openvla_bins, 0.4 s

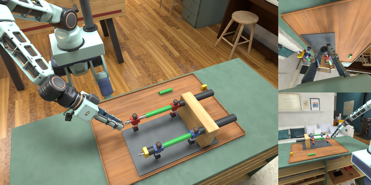R -91 125 772, 66 50 56, -35 -45 82, 26. Base. Camera 1592, -2 -66 -75

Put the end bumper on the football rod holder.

136 125 130 127 128 129 30 128 128 128
